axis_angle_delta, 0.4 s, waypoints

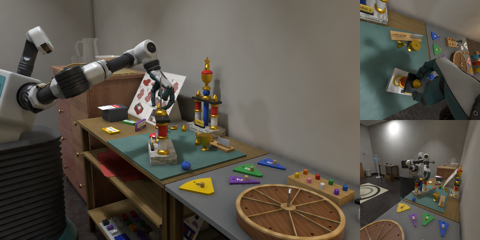R 431 -591 923, -27 9 -96, 58 -78 -24, 32, tips 14 23 124, 23 73 125, 6 69 124, -10 42 59, -22 41 54. Base. Camera -405 -1550 1210, 68 68 -27, 71 -70 0

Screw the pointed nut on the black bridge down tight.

position: -0.1 0.0 -0.5; rotation: -0.45 -0.22 -0.87 22.2; gripper: 3.3; thumb: 0.1 0.0 0.0; index: 0.0 -0.1 0.0; middle: 0.0 0.3 0.1; ring: 0.0 -0.1 0.6; little: 0.1 -0.2 0.4
